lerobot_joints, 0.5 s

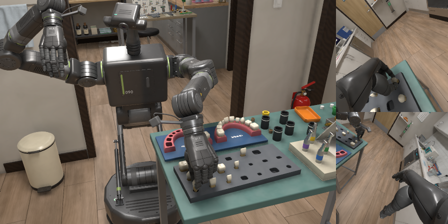R joints 154 58 -81 109 -75 107 -126, 379 -257 286, 0 0 -100, 100 0 0, 96, tips 15 -12 123, 21 106 124, 4 106 125, -13 107 122, -28 104 102. L joints 115 6 -105 34 86 -64 40, 773 119 49, 0 0 -100, -99 -15 0, 5, tips 15 -31 124, 16 -58 126, 7 -43 71, -10 -40 63, -21 -40 57. Torso joints 158. Base. Camera 1396 -35 617, -87 12 -47, 15 99 -4
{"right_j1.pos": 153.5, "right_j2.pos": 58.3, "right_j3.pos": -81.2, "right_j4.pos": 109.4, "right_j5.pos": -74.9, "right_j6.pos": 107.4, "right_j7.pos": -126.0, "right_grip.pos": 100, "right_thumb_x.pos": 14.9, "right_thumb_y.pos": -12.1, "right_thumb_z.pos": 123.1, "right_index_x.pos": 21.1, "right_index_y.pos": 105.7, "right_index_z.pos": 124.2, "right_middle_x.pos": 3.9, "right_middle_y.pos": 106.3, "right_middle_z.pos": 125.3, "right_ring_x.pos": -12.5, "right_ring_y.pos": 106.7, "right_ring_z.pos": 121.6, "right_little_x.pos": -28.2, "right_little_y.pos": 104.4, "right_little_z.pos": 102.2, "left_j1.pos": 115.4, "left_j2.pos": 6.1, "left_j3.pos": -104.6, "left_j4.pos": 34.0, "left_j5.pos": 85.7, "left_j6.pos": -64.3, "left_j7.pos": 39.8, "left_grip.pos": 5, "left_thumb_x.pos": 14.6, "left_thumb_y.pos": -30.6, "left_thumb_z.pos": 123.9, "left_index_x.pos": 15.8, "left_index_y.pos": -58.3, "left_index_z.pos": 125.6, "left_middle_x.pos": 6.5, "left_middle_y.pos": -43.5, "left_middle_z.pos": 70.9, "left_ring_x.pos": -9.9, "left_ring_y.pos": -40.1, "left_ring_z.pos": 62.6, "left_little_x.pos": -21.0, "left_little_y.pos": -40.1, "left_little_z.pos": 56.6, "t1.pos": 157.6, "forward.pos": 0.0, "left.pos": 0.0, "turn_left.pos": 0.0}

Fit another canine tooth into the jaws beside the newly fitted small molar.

{"right_j1.pos": 153.7, "right_j2.pos": 58.1, "right_j3.pos": -81.1, "right_j4.pos": 109.2, "right_j5.pos": -74.8, "right_j6.pos": 107.6, "right_j7.pos": -125.9, "right_grip.pos": 100, "right_thumb_x.pos": 14.9, "right_thumb_y.pos": -12.0, "right_thumb_z.pos": 123.1, "right_index_x.pos": 21.1, "right_index_y.pos": 105.6, "right_index_z.pos": 124.3, "right_middle_x.pos": 3.9, "right_middle_y.pos": 106.3, "right_middle_z.pos": 125.3, "right_ring_x.pos": -12.6, "right_ring_y.pos": 106.7, "right_ring_z.pos": 121.6, "right_little_x.pos": -28.2, "right_little_y.pos": 104.3, "right_little_z.pos": 102.2, "left_j1.pos": 123.4, "left_j2.pos": 18.7, "left_j3.pos": -104.0, "left_j4.pos": 55.6, "left_j5.pos": 89.5, "left_j6.pos": -65.3, "left_j7.pos": 36.4, "left_grip.pos": 0, "left_thumb_x.pos": 16.6, "left_thumb_y.pos": -42.6, "left_thumb_z.pos": 121.2, "left_index_x.pos": 17.7, "left_index_y.pos": -47.1, "left_index_z.pos": 121.7, "left_middle_x.pos": 6.6, "left_middle_y.pos": -43.6, "left_middle_z.pos": 65.6, "left_ring_x.pos": -9.9, "left_ring_y.pos": -40.6, "left_ring_z.pos": 58.4, "left_little_x.pos": -21.2, "left_little_y.pos": -40.6, "left_little_z.pos": 53.7, "t1.pos": 156.5, "forward.pos": 0.0, "left.pos": 0.2, "turn_left.pos": 0.0}
